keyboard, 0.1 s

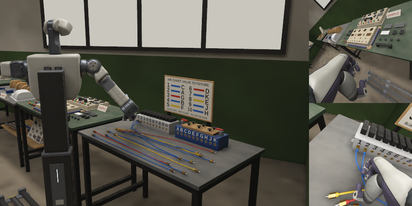R -213 657 2190, -32 94 10, 79 20 58, 15, tips 17 25 106, 17 68 107, 7 43 74, -10 40 66, -21 39 60. L -925 411 2175, 0 100 0, 15 0 -99, 15, tips 17 -25 106, 17 -68 107, 6 -44 74, -10 -40 66, -21 -39 60. Base. Camera 728, 0 22 97, 100 0 0

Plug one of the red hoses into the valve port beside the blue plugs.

R> a6 f2 s7 i1 q6 l2
